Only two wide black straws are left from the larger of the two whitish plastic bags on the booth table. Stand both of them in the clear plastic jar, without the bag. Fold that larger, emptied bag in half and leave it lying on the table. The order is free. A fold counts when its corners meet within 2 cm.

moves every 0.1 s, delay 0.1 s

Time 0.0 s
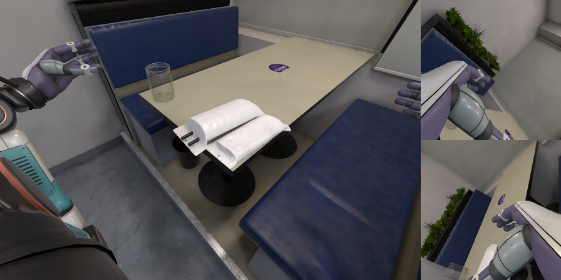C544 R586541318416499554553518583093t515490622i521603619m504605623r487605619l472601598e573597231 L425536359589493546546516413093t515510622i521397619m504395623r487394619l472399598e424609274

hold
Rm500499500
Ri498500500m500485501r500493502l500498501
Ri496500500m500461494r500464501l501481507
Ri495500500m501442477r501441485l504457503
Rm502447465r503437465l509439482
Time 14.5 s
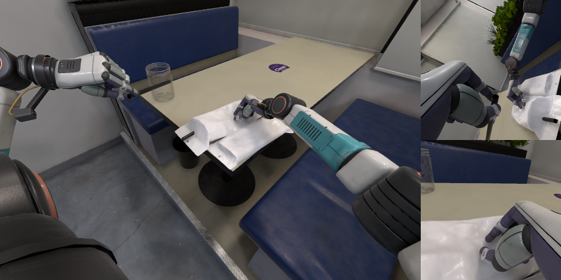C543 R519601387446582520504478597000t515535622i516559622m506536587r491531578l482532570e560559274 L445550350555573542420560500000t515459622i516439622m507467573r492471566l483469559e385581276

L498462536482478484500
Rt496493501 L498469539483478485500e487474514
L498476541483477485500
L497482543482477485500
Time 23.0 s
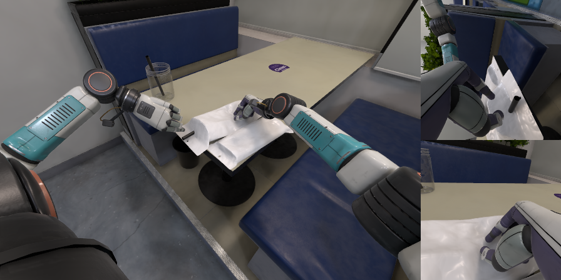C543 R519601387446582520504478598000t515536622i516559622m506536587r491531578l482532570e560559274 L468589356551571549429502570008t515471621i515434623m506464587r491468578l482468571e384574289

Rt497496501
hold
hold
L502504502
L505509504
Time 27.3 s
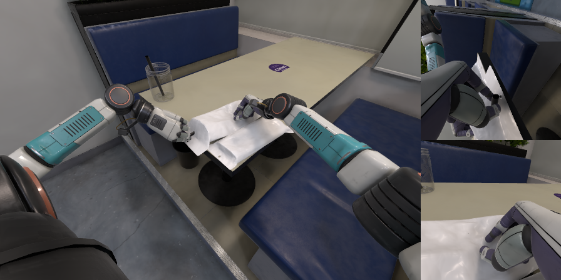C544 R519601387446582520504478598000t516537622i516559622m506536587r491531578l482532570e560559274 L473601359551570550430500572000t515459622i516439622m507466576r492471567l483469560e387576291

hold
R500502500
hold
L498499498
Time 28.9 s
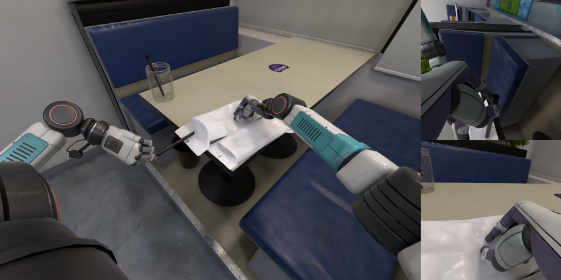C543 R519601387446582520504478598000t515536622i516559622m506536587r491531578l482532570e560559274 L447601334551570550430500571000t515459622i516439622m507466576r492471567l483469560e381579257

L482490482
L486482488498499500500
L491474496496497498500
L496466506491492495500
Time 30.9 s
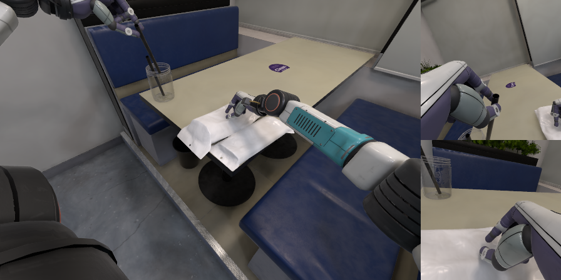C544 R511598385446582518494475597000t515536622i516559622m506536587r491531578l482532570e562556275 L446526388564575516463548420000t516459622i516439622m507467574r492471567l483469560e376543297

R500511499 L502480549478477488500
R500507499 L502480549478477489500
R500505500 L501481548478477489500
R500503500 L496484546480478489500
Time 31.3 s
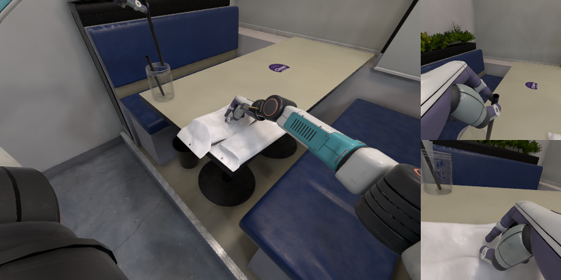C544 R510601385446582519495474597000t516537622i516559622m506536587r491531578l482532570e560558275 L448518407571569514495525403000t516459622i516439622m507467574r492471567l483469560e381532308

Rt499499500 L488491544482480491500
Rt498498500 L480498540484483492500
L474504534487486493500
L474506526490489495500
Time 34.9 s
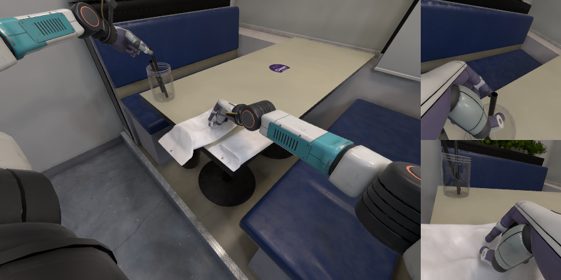C543 R495602379446582519495474597000t515535622i516559622m506536587r491531578l482532570e560557275 L436556431577561518531487406014t515476622i515428623m507466583r491469575l482469567e390526319

Lm499499503l500499502
Rt496491502 L499500500r500500501l500499502
Lm500499502l500499502
Rt495492502 Lm500499501
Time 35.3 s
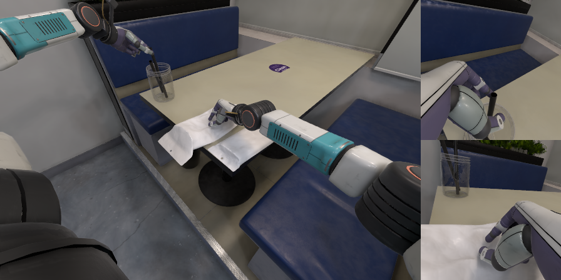C543 R495601379445582519495474597000t516535623i516559622m506536587r491531578l482532570e560557275 L437556431577561518531487406015t515476622i515429623m506465586r491468578l482468569e390526319

Rt495492501
L498499500
Rt495493501 L497495499t500503500i500497500
Rt495493501 L497489499t500500501i500501500
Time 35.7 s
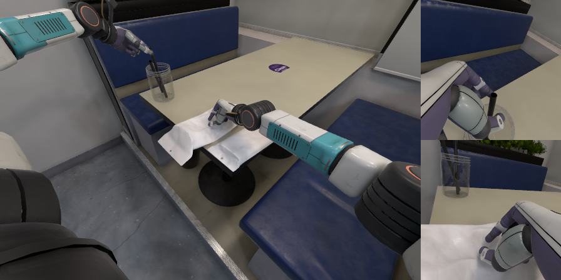C543 R495601379445582519495474597000t516535622i516559622m506536587r491531578l482532570e560557275 L436555431577561518531488406015t515476622i515428623m506464587r491468578l482468570e390526318

Rt495493502 L495482498t500503500i500497500
Rt495493502 L492475497t500506500i500494500
L487468495t500509500i500490500
Rt495494502 L484466493t500511500i500489500
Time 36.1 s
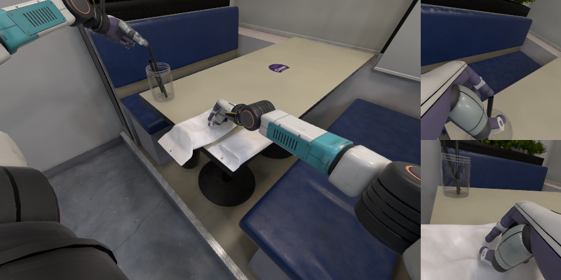C543 R494601379445582519495474597000t515535622i516559622m506536587r491531578l482532570e560557275 L433547430577561518531488406022t515481622i515424623m506464587r491468578l482468570e389526318

L486471493
Rt495494501 L490479495
L494489498
Rt494494501
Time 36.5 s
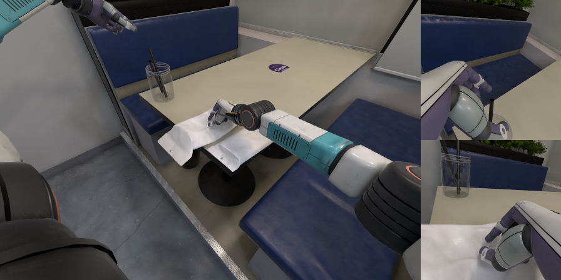C543 R494602379445582518494475597000t515536622i516559622m506536587r491531578l482532570e560557275 L428535427577561518531488406035t515490622i515415623m506464587r491468578l482468570e388525316

L500500500
hold
hold
Rt495495501
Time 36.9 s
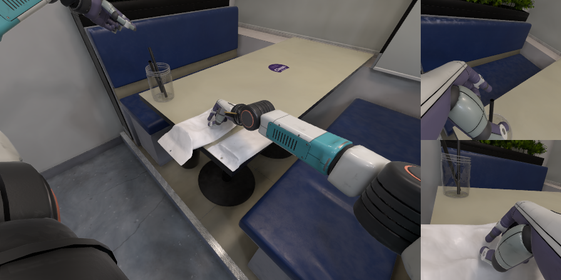C543 R494601379445582518494475597000t515535622i516559622m506536587r491531578l482532570e560557276 L428535427577561518532488406035t515490622i515415623m506464587r491468578l482468570e388525316

hold
Lt500501500i500499500m500500501
R501504500 Lt500505500i501494499m499495507r500499503l500499502
Lt500512501i502488498m498475528r498492524l499496513
Lt500517500i505484497m498456534r495465542l494476531
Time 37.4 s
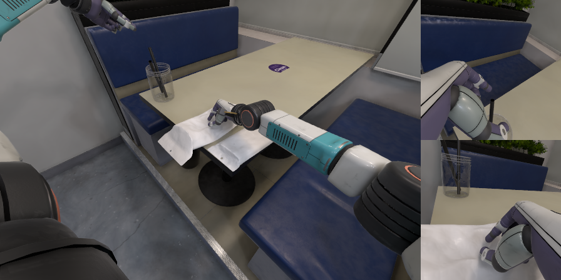C543 R494601379445582518494475597000t515535622i516559622m506536587r491531578l482532570e560557276 L428535427577561518531488406038t515491622i515414623m506463588r491468578l481468570e388525316

Rt496496501 Lt500516500i504487497m499444527r496433537l491451532
Lt500510499i504492498m500454512r498440520l490440517
Rt496497501 Lm500471502r500463503l495455501
Lm500486499r501483497l499477495
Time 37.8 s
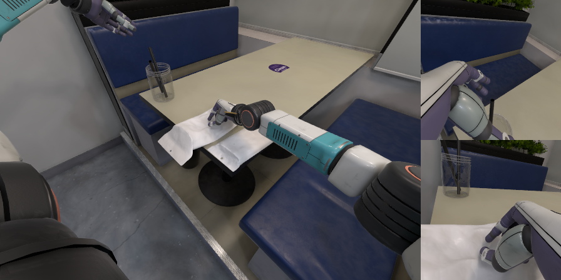C543 R494601379445582518494475597000t515535622i516559622m506536587r491531578l482532570e560557275 L428535427577561518531488406091t515509622i520398619m504408624r487412623l473425606e388525316

Ll501491496
L500503497502500501500t500497500i500503501m500504500r500499498l501499500
Rt496497501 L500507490505501501500t500493500i500506502m500509500r500506499l500504502
R501504500501500501500 L501514479509502502500t500490500i500509503m500512500r500510500l500508504
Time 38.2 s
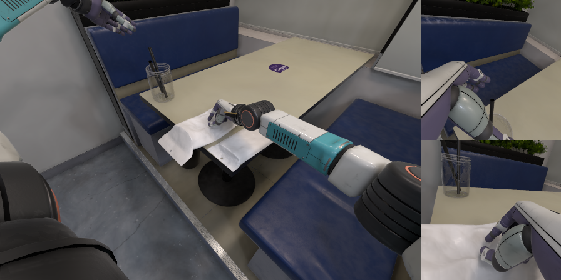C543 R494601379445582518494475597000t515536622i516559622m506536587r491531578l482532570e560557275 L428536426577561519531490406093t515509622i521398619m504397623r488398620l472402600e386529314

R501504499502500501500t495498501 L501523467515504504500t500489500i500510503m500511500r500511500l500509504
R500504498502500501500 L501528457519505505500t500489500i500511502m500511500r500511500l501510503
R500504499502500502500 L502532452521506506500t500489500i500511501m500511500r500511500l501510503
R501504500502501502500 L505534450523506506500t500490500i500511501m500511500r500511500l500510502
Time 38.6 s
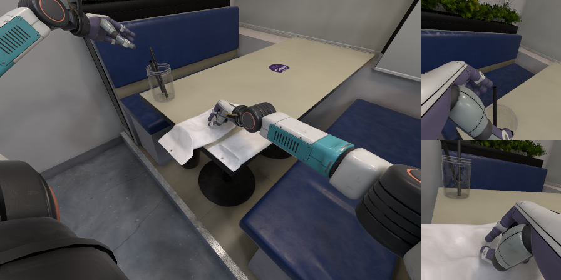C543 R495602379444580520495473596000t514538622i516559622m506536587r491531578l482532570e561558275 L428545414575561528527510404073t515497622i521408622m504410623r488410620l472412605e379545301

R502504500503501502500 L505535449523506506500t500492500i500510500m500511500r500511500l500507502
R501504500503500502500t496495501 L504535450523506506500t500493500i500511500m500510500r500510500l500507501
R501504500502500502500 L503535451522507506500t500494500i500505500m500505500r500505500
R501504499502500502500 L501535452521506506500t500493500i500504500m500504500r500504500e534561447
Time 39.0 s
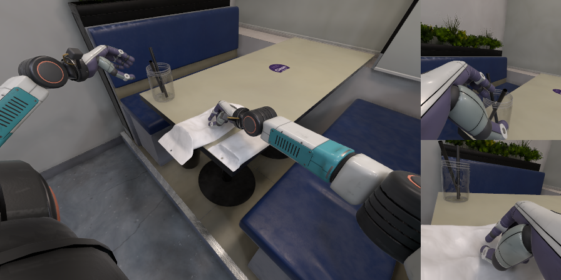C543 R495602379441577524496468595000t515537622i516559622m506536587r491531578l482532570e561561273 L429561389572554544515549414047t515486622i521423623m504425623r488424620l472423607e379575269

R500503499503500502500t496495501 L501534453521506506500t500502500m500501500e552567453
L503534454521506505500i500501500r500501500
R500503500502500501500t496494502 L505534454522507505500t500501500i500502500
R501503500502500502500 L507535456521507506500t500495500
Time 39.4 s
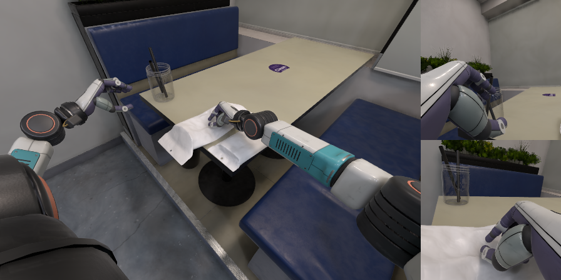C543 R495602379439575526497465594000t515537622i516559622m506536587r491531578l482532570e562562272 L429576369571544555504575434044t515485622i521425623m504426623r488426620l473425607e405602250

R501503500502500501500t496494502 L511534461520506506500
L516533468518505505500t500498500m500501500
R500503500500500500500t496494501 L521532475515505504500t500495499i500503500m500502500
L524531479514505503500t500498500i499500500m500501500
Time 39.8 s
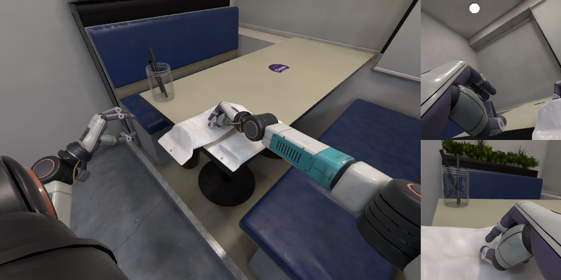C543 R495601379438573528498463593000t515537622i516559622m506536587r491531578l482532570e562563272 L434588355571535561495589455039t515480622i521427623m504426623r488426620l473425607e423610243

Rt496494501 L525531481513505503500i500499500e519504491
L524530482513504503500m500499500e502498486
Rt495494501 L521527483512504503500e495496487
L520523485510503503500e495496491
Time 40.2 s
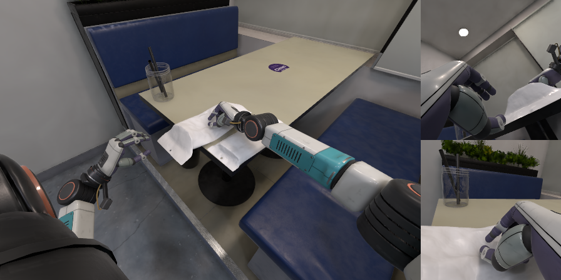C543 R495601379438573527498463593000t515537622i516559622m506536587r491531578l482532570e562563272 L446603345574524563488597477036t515478622i521427623m504427623r488426620l473425607e433611237

R500503500 L515517489507502503500e496497494
L508511494504501502500e498499497
L503505498e498500500
hold
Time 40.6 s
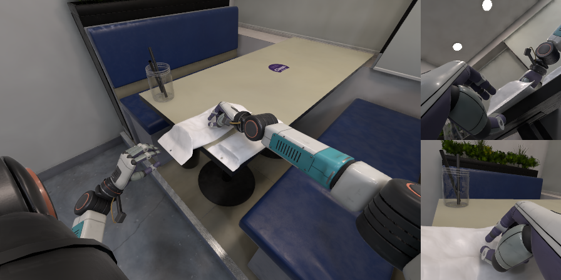C543 R494601379438573527497463593000t515537621i516559622m506536587r491531578l482532570e562563272 L451609341575521563484598486037t515478622i521427623m504427623r488426620l473425607e432610235

L500500500
L500500500500501500500
Rt496494502
hold
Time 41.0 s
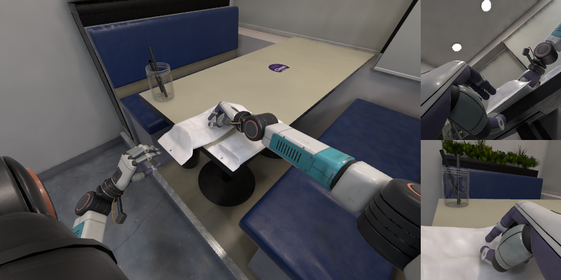C543 R494601379438573527497463593000t515536621i516559622m506536587r491531578l482532570e562563272 L451609341575521563484598487037t515478622i521427623m504427623r488426620l473425607e431610235

L501500500t500498500i500501500m500501500r500502500l500501500
L504499503t500493499i500503500m500502500e498499500
L508497506t500499500i500501500m500501500r500501500l500502501e495499501
Rt496493502 L512496508i500501500e494499502
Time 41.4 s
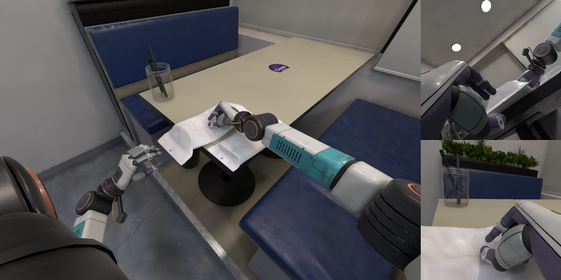C543 R495601379438573527498463593000t515537622i516559622m506536587r491531578l482532570e562563272 L452609341575521563484598487034t515477622i521427623m504428623r488428620l473426607e431610235

L515496510500499500500t500499500i500502500m500503500r500503500l500504500e499501504
L515495511t500496499i500503500m500502500r500504500l500503500
L514495511t500499500i500501500m500501500r500501500l500500499
L512496510t500498500i500502500m500501500r500501500l500501500
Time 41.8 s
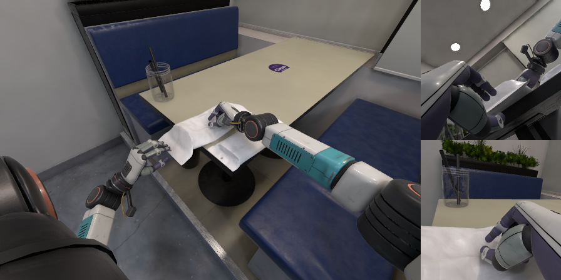C543 R495601379438573527498463593000t515537622i516559622m506536587r491531578l482532570e562563272 L458607345575521563484598487030t515475622i521430623m504430623r488430620l472429608e430610237

L510497508t501489497i500507499m500504499l500501500
L507498506t500499500i500502500m500502500l500501500
L504498504
hold
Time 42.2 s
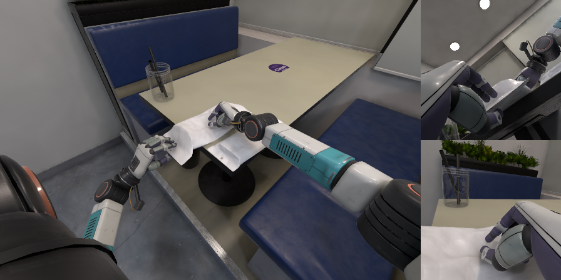C543 R495601379438573527498463593000t515537622i516559622m506536587r491531578l482532570e562563272 L462606349575521563484598487019t516468620i521435623m504433623r488431620l472430608e432611240

R500503500
Li500501500m500501500r500501500l500502500
R500504500t497492502 Lt500497500i500504500m500504500r500505500l500506500
Lt500496500i500505500m500505500r500505500l500507500
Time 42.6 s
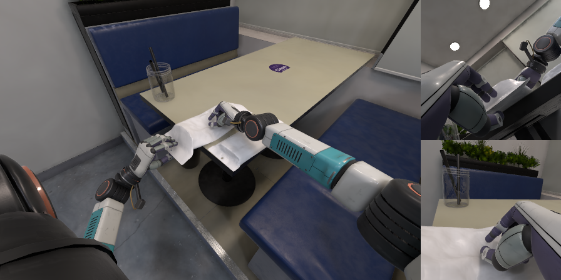C543 R495601379438573527498463593000t515537622i516559622m506536587r491531578l482532570e562563272 L463606349575521563484598487025t515473622i521433623m504433623r488431620l472431607e432612240

Lt500495500i500505499m500505500r500506500
Lt500496500i500505499m500505500r500506500l500503500
R500503499t496492501 Lt500496500i500504499m500505500r500505500l500503500
Lt500496500i500501500m500505500r500506500
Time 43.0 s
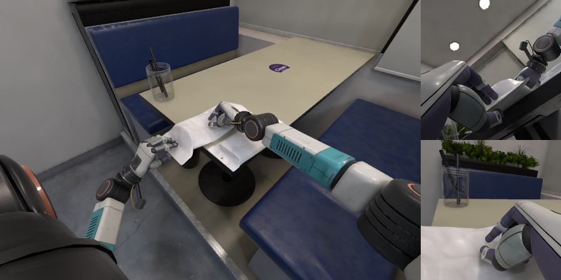C543 R495601379438573528498463593000t515537622i516559622m506536587r491531578l482532570e562563272 L463606349575521563484598487013t515467622i521439622m504439623r488439620l472437607e432612240

L499500500t500496500m500505500r500506500
R500503500 Lt500496500m500505500r500506500l500502500
Lt500496500i500501500m500505500r500506500
Lt500496500m500505500r500506500l500502500
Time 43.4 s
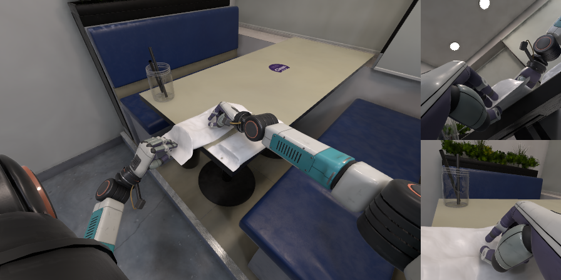C543 R495601379438573528498463593000t515536621i516559622m506536587r491531578l482532570e562563272 L463606349575521563484598487007t515464622i521440622m504444623r488445620l472439607e432612240

Lt500496500i500503500m500505500r500506500
Rt496493502 Lt500496500i500504499m500506500l500502500
Lt500495500i500505499
Lt500494500i500504499l500502500
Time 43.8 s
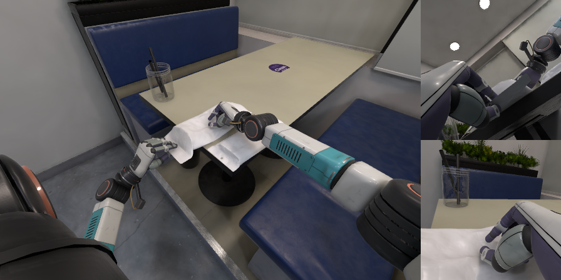C543 R495601379438573528498463593000t515536621i516559622m506536587r491531578l482532570e562563272 L463606349575521563484598487000t515460623i521443622m504449624r488452620l472442607e432612240

Rt496494502 Lt500493499i500503499l501502500
Lt500492499i500504499
Rt495495502 Lt500497498l500503500
Li500503499m500504498l500504499
